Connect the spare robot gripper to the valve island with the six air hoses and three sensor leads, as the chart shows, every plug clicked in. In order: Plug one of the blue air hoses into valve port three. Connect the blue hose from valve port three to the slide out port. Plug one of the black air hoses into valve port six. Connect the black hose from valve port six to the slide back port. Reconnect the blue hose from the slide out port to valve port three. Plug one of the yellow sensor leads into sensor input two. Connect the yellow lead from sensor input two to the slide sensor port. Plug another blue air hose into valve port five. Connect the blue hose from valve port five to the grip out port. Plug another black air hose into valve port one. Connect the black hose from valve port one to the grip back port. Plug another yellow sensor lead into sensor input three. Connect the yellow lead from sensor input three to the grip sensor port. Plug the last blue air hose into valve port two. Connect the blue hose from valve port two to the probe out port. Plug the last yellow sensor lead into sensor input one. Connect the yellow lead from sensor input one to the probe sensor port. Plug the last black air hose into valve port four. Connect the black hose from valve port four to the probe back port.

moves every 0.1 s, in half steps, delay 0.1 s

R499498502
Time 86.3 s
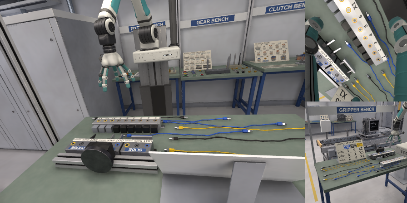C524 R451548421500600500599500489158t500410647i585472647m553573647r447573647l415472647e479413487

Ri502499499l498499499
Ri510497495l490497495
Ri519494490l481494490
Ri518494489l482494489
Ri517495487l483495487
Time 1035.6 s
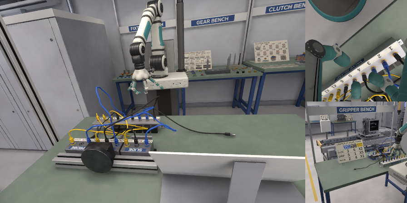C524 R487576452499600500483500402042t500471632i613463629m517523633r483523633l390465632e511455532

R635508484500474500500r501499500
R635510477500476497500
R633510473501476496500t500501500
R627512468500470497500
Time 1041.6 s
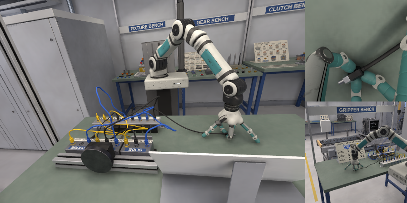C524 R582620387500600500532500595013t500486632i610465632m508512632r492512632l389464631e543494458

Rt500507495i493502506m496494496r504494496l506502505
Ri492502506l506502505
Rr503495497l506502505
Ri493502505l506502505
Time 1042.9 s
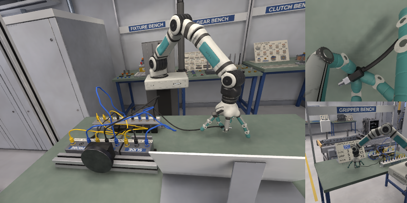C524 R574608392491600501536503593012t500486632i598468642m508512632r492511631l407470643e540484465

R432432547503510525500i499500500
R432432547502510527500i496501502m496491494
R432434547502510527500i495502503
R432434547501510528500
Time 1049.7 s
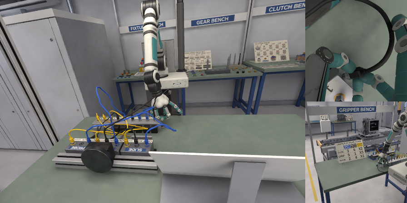C524 R509608425522598497483500401011t500486632i589471645m508510631r496512632l411471645e503464485

hold
R494496501
hold
R490494503
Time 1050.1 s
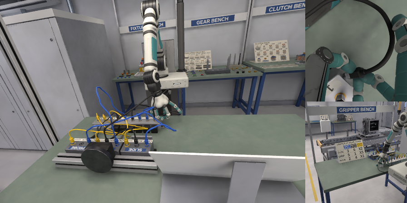C524 R509608425522598497483501401011t500486632i589471645m508510631r496512632l411471645e503464485

R488490503498500499500
R485488504
R486490505500500497500
R488494503
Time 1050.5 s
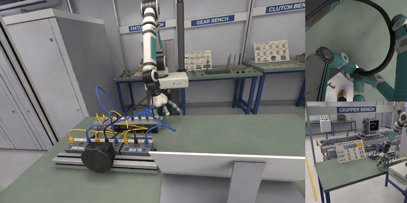C524 R507607425523597496483500401011t500486632i589471645m508510631r497513633l411471645e502463486

R490496503
hold
hold
hold
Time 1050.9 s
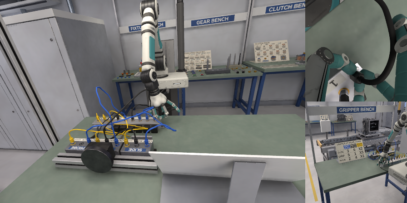C524 R507606425524597497483501401010t500487631i589471645m509509631r497513632l411471645e502463486

hold
hold
hold
R499496504
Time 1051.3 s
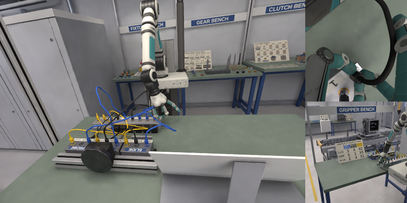C524 R507606425524597497483501401010t500487631i589471645m509509631r497513632l411471645e502463486

R502494507
R511488516
R519478524500500497500
R522466537498500496500t500508495m494494495r501491494l501500500
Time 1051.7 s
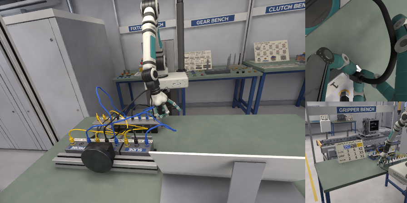C524 R509604428524597496483501401010t500487631i589471645m508509631r496513632l411471645e503461490

R518456546498500493500t500507496m496496496r500492495
R503448552499500492500m496496496
R483442555500500493500m496495495
R456444552499500494500t500509494m495494494r503491494
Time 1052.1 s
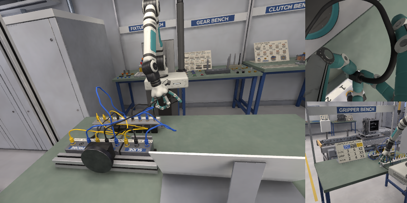C524 R510594438529596495483500401010t500487631i589471645m507510632r495513632l412471645e505456507

R432452547t500510493r503490493
R410462540501500496500m495493493l499500500
R395470533
R387474530r504490493
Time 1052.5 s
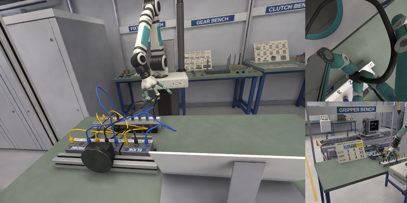C524 R493585447532595494483500401010t500487631i589471645m507510631r495513632l411471645e505455517

R384474530
R384474530501500498500
R385474529
R384476528
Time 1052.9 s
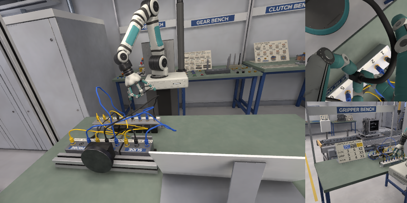C524 R469579454533594494483500401010t500488631i589471645m507510631r495513632l411472646e501455515

R385476526500500500500
R386476519500502500500
R387478510497504500500
R392478501496506502500
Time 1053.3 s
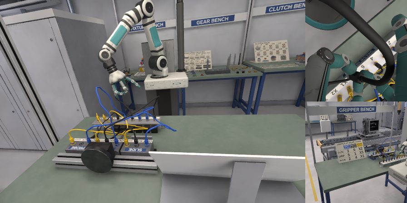C524 R445574458534594492482498402010t500488631i589471645m507510631r495513632l412472646e492457511

R392478494493508502500
R393478489493510502500t500507496i499500500m496495496r501492495l499499499
R394480488493510502500
R398480486493508502500
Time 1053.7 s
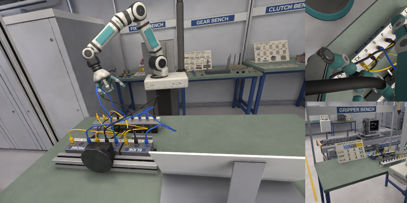C524 R422570455533593485475493403010t500487631i588471646m507510632r495513632l414472647e479461507

R400480482492510501500
R415484470490512500500t500508495i501500500r502492495
R429488454489514502500t500509494m495494494r503491494l490498496
R448492436488518503500t500510493m495493494r503490493
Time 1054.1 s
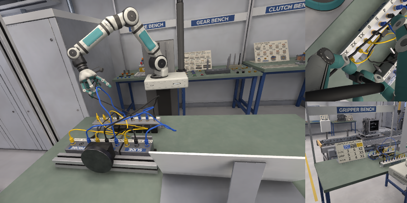C524 R404567448533591476467487406010t500488631i589471645m507510632r495513632l429473651e467468503

R462496421485520504500m494492493
R474502412483518502500r503489493
R482506411486518499500
R496512416491516496500
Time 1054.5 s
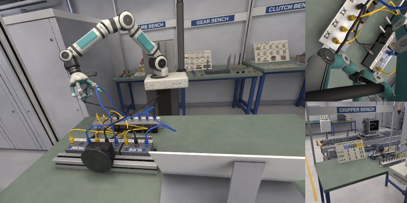C524 R399568429531587462454479414010t500488631i589471645m507510632r495513632l425469650e461473497

R512518424496514492500
R531528433501512488500
R545536441506510485500
R552540444512508481500
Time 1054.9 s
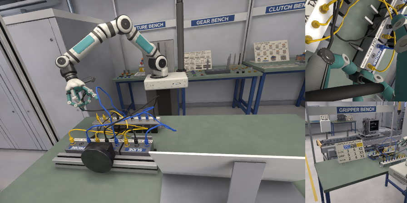C524 R404574414536584460444485418010t500488631i589471645m507510632r495513632l413469646e458478490

R554540445512506481500
R551540443509506484500
R545538441507504488500t500509494m495494495r503490494
R537532438505502494500t500507495i499500500m496495496r502492495
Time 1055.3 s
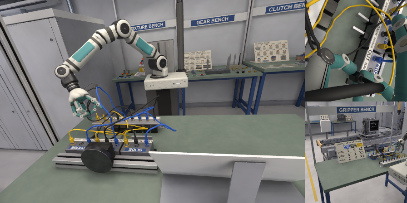C524 R414583401545582465440498420010t500488631i589471645m507510632r495513632l411470645e457485481

R528528436502502497500
R515524436
R502520441i501500500m496494495r502491495
R493516447m496495495
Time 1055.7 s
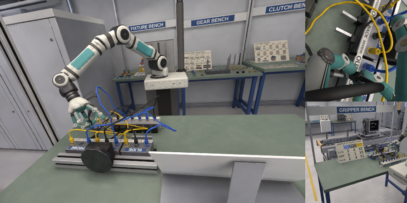C524 R417589387546582466440501420010t500488632i589471645m507510632r495513632l411470645e455493472

R486512452
R485508456
R486506462
R487504468t500508494m495494495r502491494
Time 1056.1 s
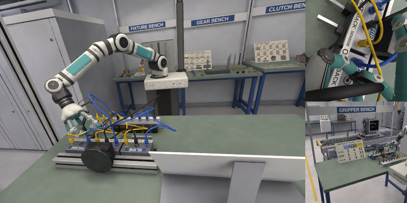C524 R414592378546582466440501420010t500488632i589471645m507510632r495513632l412469645e453503467

R485502474t500509493m495493494r503490493
R482502484t500511492m495492493r504489492
R479502492
R478504499
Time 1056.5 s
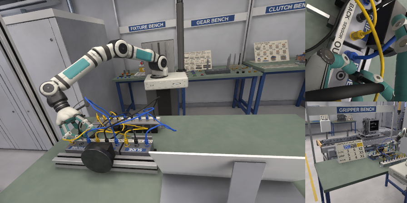C524 R411593374546582466439502421009t500487632i589471645m507509632r495512632l412466645e450510464

R480506503
R483506502
R486506502
hold
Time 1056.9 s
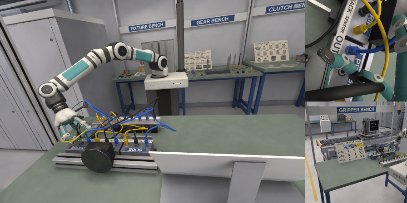C524 R409595375545582466438501421009t500487632i589471645m507509632r495512632l413465645e449512464

hold
hold
hold
hold
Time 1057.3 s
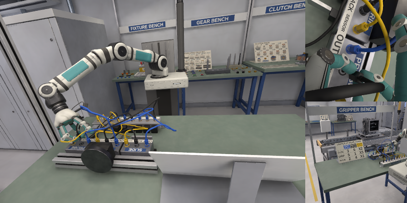C524 R409595375545582466438501421009t500487632i590471645m507509632r495512632l413465645e449512464

hold
hold
R497496500
R500494500
R506488499
